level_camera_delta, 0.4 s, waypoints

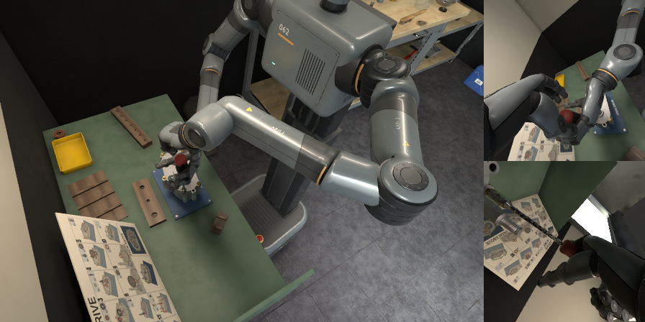R -142 693 438, -86 -1 -51, 50 2 -86, 76, tips 45 10 125, 29 106 123, 6 101 123, -17 99 119. L -92 624 450, 0 100 0, 78 0 -62, 58, tips 17 -10 124, 27 -84 124, 6 -84 124, -13 -40 67. Base. Camera 1807, 8 82 57, 99 -10 0

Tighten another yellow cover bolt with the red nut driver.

R498500501499501498520t471477497i500501501m500506502r500507502 L498501501500500500499t500500500i500500500m500500500r500500500 B500500499
